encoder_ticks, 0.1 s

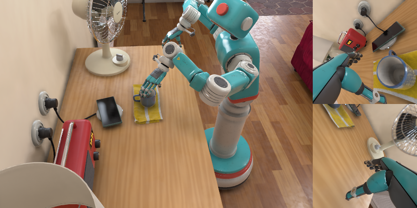R joints 133 56 -84 135 -93 87 -108, 326 -101 833, 0 0 -100, 99 17 0, 63, tips 10 -8 81, 14 68 83, 2 70 83, -8 70 80, -18 67 69. L joints 125 48 -89 104 59 -105 87, 440 201 845, 13 12 -98, -75 -64 -18, 63, tips 10 17 76, 14 -78 77, 2 -79 77, -9 -79 75, -18 -76 62. Torso joints 111. Camera 466 927 1507, -5 -70 -71, -100 6 0
3556,2680,1088,3585,991,3036,814,63,10,-8,81,14,68,83,2,70,83,-8,70,80,-18,67,69,3467,2590,1038,3235,2718,849,3037,63,10,17,76,14,-78,77,2,-79,77,-9,-79,75,-18,-76,62,111

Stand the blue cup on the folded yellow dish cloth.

3557,2680,1088,3584,992,3036,813,63,10,-7,82,14,69,83,2,70,83,-8,69,80,-19,68,67,3484,2740,1074,3287,2760,907,2887,63,10,17,77,13,-79,76,2,-79,77,-9,-79,75,-19,-77,61,110
